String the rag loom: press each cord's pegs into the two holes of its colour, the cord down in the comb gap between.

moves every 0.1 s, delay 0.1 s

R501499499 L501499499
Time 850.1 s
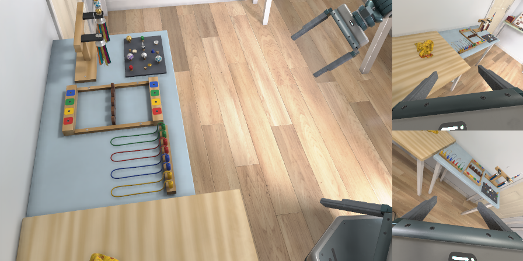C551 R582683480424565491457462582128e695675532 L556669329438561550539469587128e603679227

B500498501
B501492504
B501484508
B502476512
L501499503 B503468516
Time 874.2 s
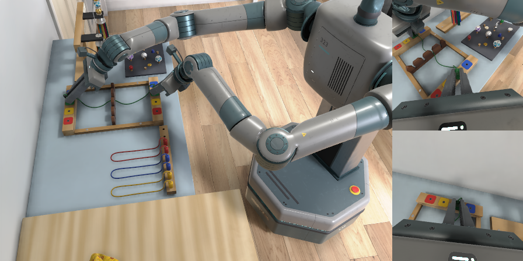C551 R387730480429568481475500597012e489704555 L461730491442574535552500585013e554700404

hold
L502499500500500500510
L502499500500500500509
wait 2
L501496500
L500490500
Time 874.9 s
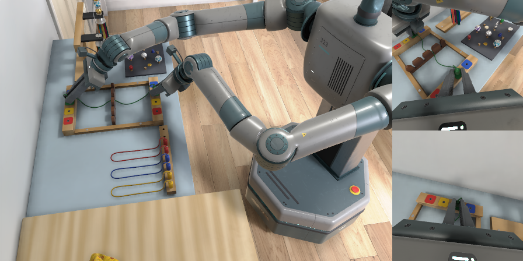C551 R387730480429568481475500597012e489704555 L461731491442574535552500585022e554700404

L500488501
hold
hold
hold
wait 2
L502498500500500500479
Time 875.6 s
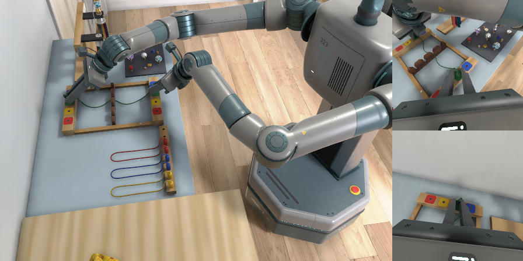C551 R387730480429568481475500597012e489704555 L461728492442574535552500585022e553698405

hold
hold
hold
L502499500
L502502500
L502508499
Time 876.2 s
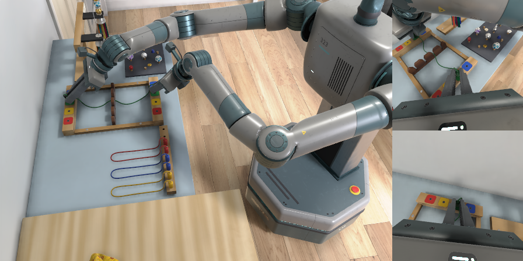C551 R387730480429568481475500597012e489704555 L461728492442574535552500585012e553698405

L502517499
L503524498
L503523498
hold
hold
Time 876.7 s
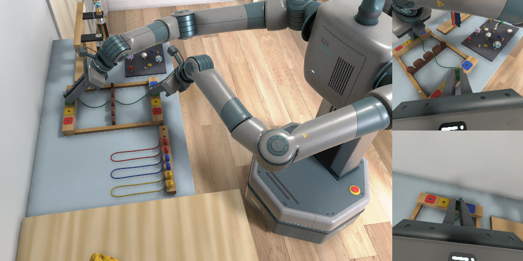C551 R387730480429567481475500597012e489704555 L461731492440571537553501585013e554701403

L503516499
L502506499
L502497500
L502494500
L502494500
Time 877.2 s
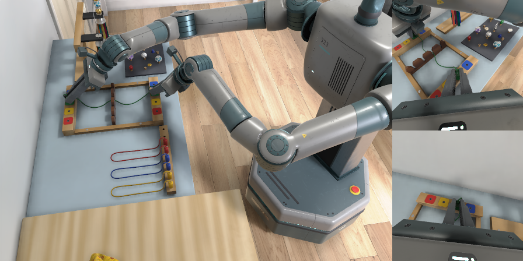C551 R387730480429568481475500597012e489704555 L461731492442573536553500585012e554700404

hold
hold
R503497500500500500500
hold
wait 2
R503497500500500501510 L502494500501500501510
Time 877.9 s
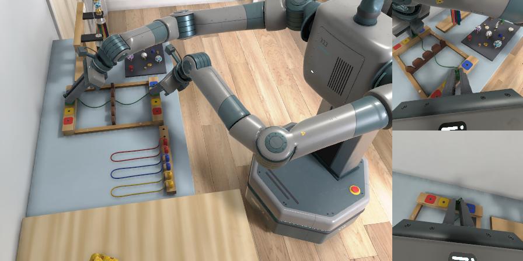C551 R387730480429568481475501597012e489704555 L461730492443574535552500585012e553699405

R503497500500500501508 L502495500501500501509
L503498499500500500500
L501502499
R500501500 L501501499
R504493500 L503494498
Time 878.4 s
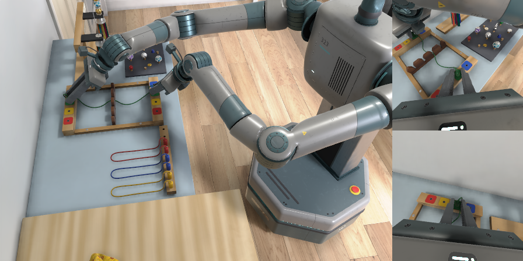C551 R387729480429567481475500597020e489704555 L461729492443574535552500585021e553699405

R508484501 L507486496
R515472503 L513473492
R523463504500499500500 L518463487
R536461498500495500500 L523460474501497501500
R549463489500489501500 L527464459501495502500
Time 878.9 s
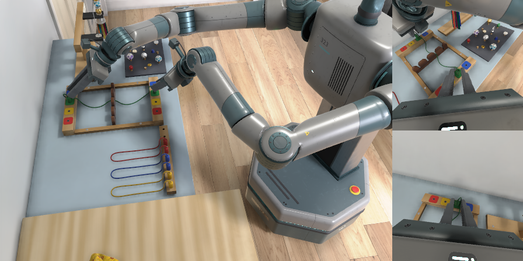C551 R393720480429567480474501597020e488701559 L465720488442574535552500586021e554694400

R559471481500484501500 L530474446501492503500
R565478474500481501500 L530481437501491503500
R568483472500479500500 L530486433502490503500
R570485470500478500500 L529489432502490503500
R571488470500478500500 L528492432501489503500
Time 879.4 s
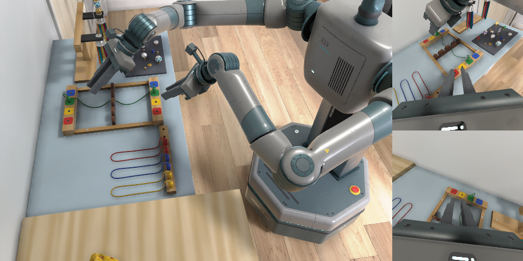C551 R418710471434566463451500587020e490700568 L477712464435570529541500591021e566693379

R573490469500479500500 L525493432501489502500
R573492469500480500500 L522496434501489502500
R573494469500480500500 L519497435501489501500
R573497469500481500500e499501497 L516499438500490501500
R574499469500482499500 L513501439500490500500
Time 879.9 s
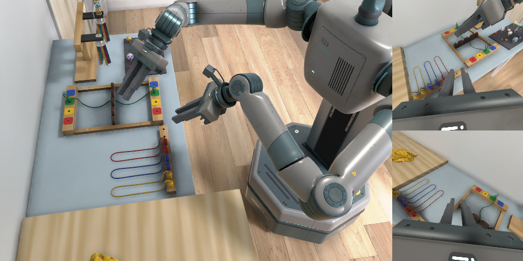C551 R446707459446565447429499571020e491701570 L485710437429568520527500596021e581696362

R574501470500482499500 L510503441500490500500
R573503470500483499500 L508504442500490500500e531502476
R567512469500484499500 L507504445500490500500
R558523468500486500500 L507503449500491500500
R538536470500490500500 L506502460500493500500
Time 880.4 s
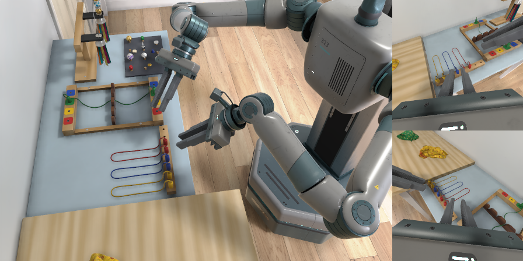C551 R475712445460566436415500552020e490703564 L488712413427568510513500599021e593697352

R518545473 L504501473
R502546478 L503500485
R495542482 L502499492
R492533484 L502499495
R493524485 L502499497
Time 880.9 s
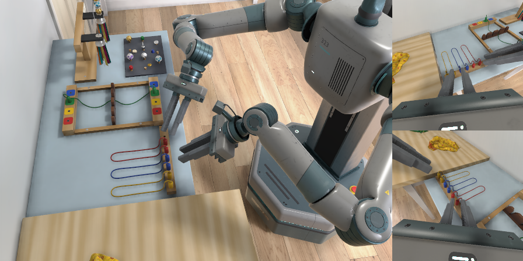C551 R476727437463566434413500549020e492714559 L488712407427568508510500599021e597697349

R495515488
L501499499
hold
R500500500
hold
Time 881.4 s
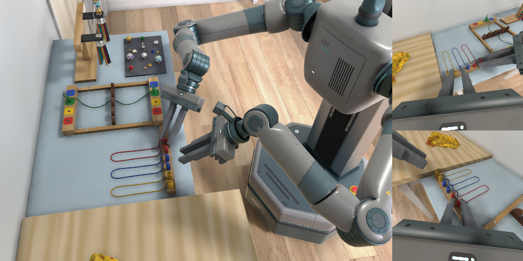C551 R474732434463566434413500549020e492717557 L489712406427568508510500599021e597697349

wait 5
L500499501
hold
hold
hold
R501498500500500500479
hold
hold
hold
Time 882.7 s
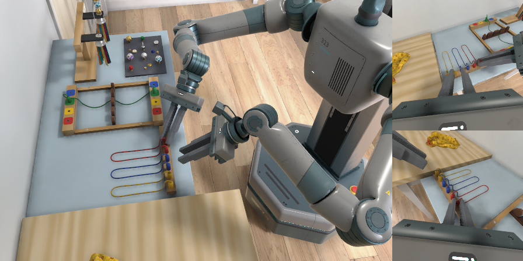C551 R474731434463566434413500549012e492717557 L488712406427568508510500599021e597697349

hold
R501494500
R501487500
R501476500
R501466500e493480494
R496455504500501500500e491472496 L501499503
R490447510500503500500 L500499506
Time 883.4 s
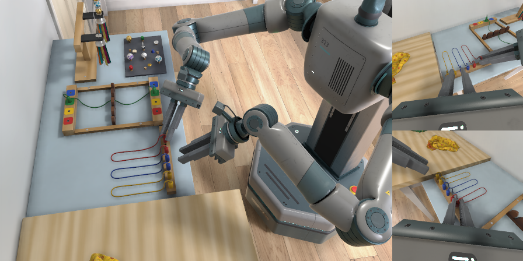C551 R474724434463566434413500549012e490711555 L488712406427568508510500599021e597697349

R478447520500505500500 L499499513
R467453530500508500500 L498499520
R458462537500511500500 L496499530
R454469541500512500500 L494500540
R453474542500513500500 L489508543
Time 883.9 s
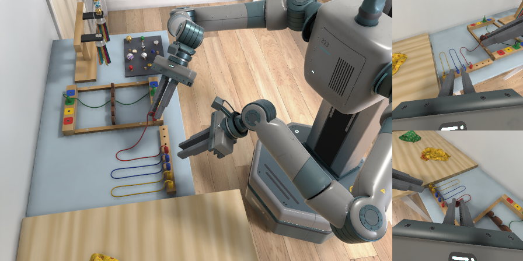C551 R463706443457566438418500557012e489700561 L487712413427568508510500599021e591697353

R454479541500512500500 L485519540
R461484535500511501500 L482529529
R470489527500508501500 L482535517
R478492520500507501500 L483536508e494520511
R483494515500505500500 L483533503
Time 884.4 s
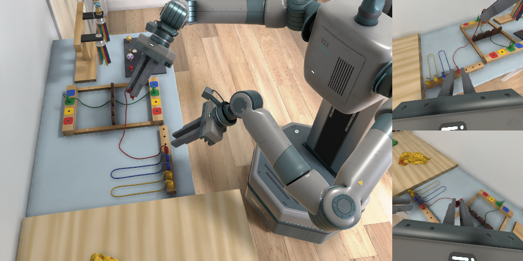C551 R447699458448566445427500568012e490696568 L481722426427568508510500599021e583704361

R487495513500504500500 L484527502
R490497510500503500500 L485521501
R494498507 L489513501
hold
L498501500
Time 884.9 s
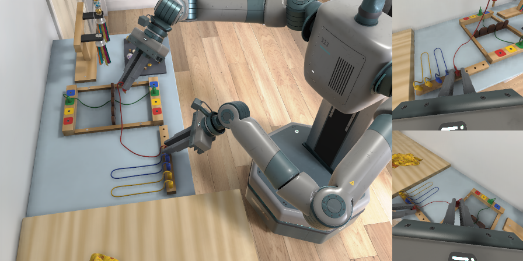C551 R441698463446566447431500572012e490696570 L474731427427568508510500599021e582708364

hold
hold
L501499500500500500479
hold
hold
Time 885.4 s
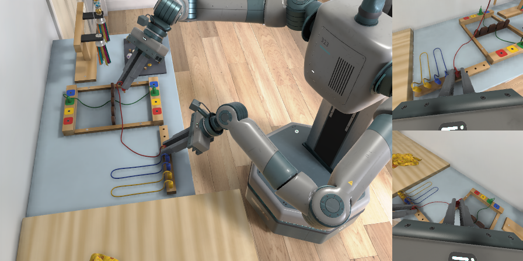C551 R441698463446566448431500572012e490696571 L474732427427568508510500599013e581708364

hold
L502498500
R500498499500501500500 L501493500
R498497499 L501486500
R495496499500502500500 L501473500
R492495499500503501500 L502463501
R486494498500505501500 L501452506500502500500
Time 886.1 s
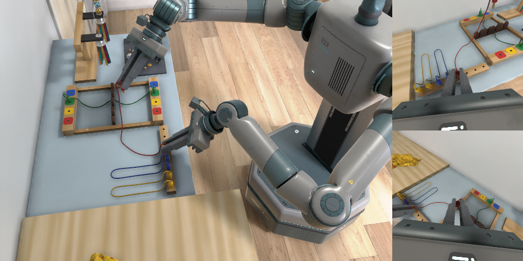C551 R440698463445566448432500573012e490695569 L474727427427568508510500599013e580704364

R479492497500508501500 L500442513500505500500
R470490496500511501500 L498440526500509500500
R463489495500513501500 L498442538500512500500
R456489494500515501500 L497447548500515501500
R451491494500516500500 L496453555500518501500
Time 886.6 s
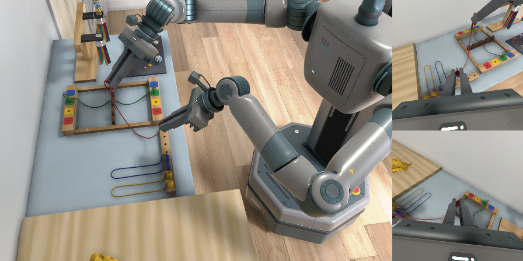C551 R429695461439565456441500581012e488693561 L473705436428568515520500598013e573690369

R447494493500516501500 L495463557500519501500
R444497491500515501500 L495475557500519501500
R445503490500513501500 L496490552501517500500
R449508490500511501500 L498501544501514500500
R455513491500508501500 L502511535501511500500
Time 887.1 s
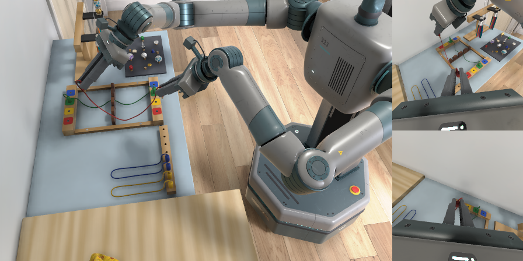C551 R407694458432566469459500591012e486689545 L471694458434568532543500590013e565685379

R460517492500506502500 L507517526500508501500
R465523494 L512523518500505501500
R470528496500502501500 L516528511
R477533497 L515534506
R483536498 L512537504
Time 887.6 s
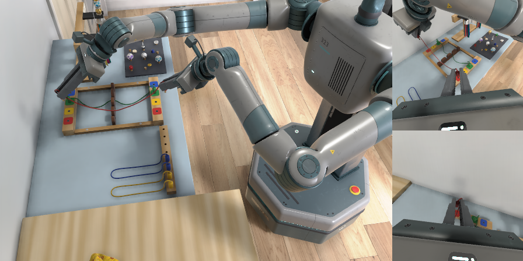C551 R391703456429566474465500594012e486690537 L474703467436567538551500586013e565692380

R491538500 L504539503
R498539501 L496539502
R503533502 L485533503
R507526502 L476526504
R507517503 L472518505
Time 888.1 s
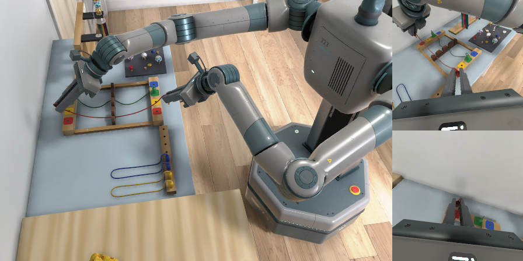C551 R388718456429565474465500594012e487698538 L473718468437567538552500586013e565701381

R507511503 L474512505500500500500
R505506502 L482506503
hold
hold
R502498499
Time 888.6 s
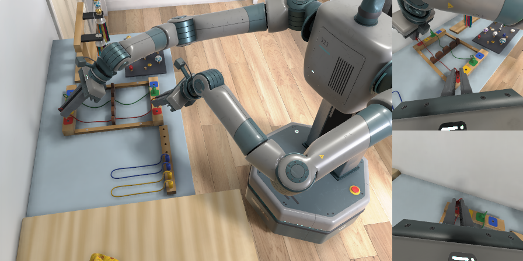C551 R390722457429565474465500594012e487701540 L465722470437568538552500586013e563702386

hold
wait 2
R502502500 L500502499
R502505501 L499505498
R502507501 L499508498
R501507501 L500508499
